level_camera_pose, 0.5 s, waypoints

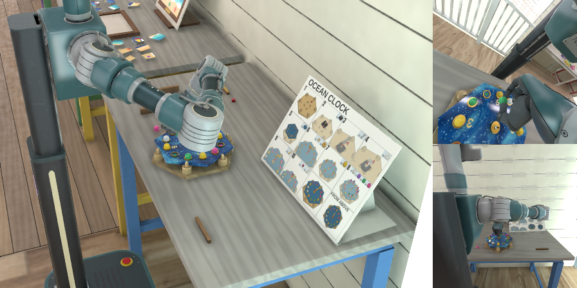R -113 952 1503, 0 100 1, -99 1 -13, 5, tips 18 32 107, 18 59 108, 7 45 62, -10 43 56, -22 42 51. Base. Camera 1049, 0 55 83, 100 0 0
R472738626500600501401501487005t500500500i500500500m500500500r500500500l500500500 B500500500

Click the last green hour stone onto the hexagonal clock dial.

R468749618500600501402500479000t500507496i502490495l501500500
